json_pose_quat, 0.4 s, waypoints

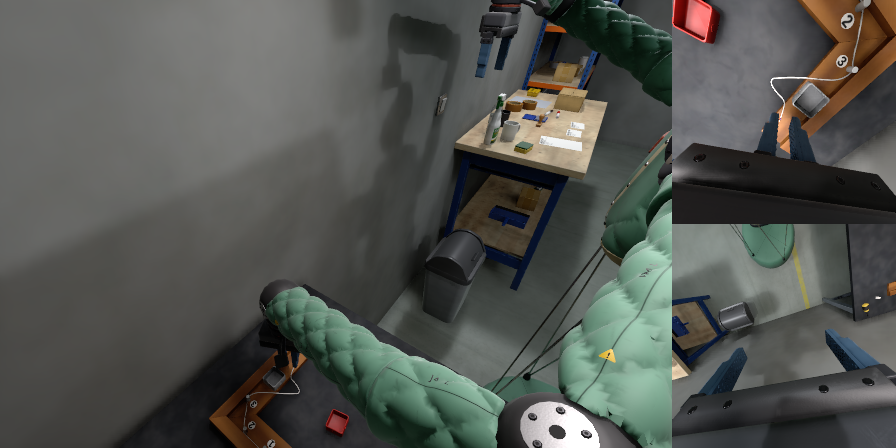R 542 38 617, 0 0 -100, 0 100 0, 110. L 603 714 63, 0 0 -100, 85 52 0, 16. Camera 218 977 789, 54 -60 -58, -74 -67 0
{"right": {"position": [0.542, 0.038, 0.617], "rotation": [0.001, 0.000, -1.000, 0.001], "gripper": 0.110}, "left": {"position": [0.603, 0.714, 0.063], "rotation": [0.000, -0.488, -0.873, 0.000], "gripper": 0.016}}

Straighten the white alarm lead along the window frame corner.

{"left": {"position": [0.602, 0.713, 0.021], "rotation": [0.001, -0.489, -0.872, -0.001]}}
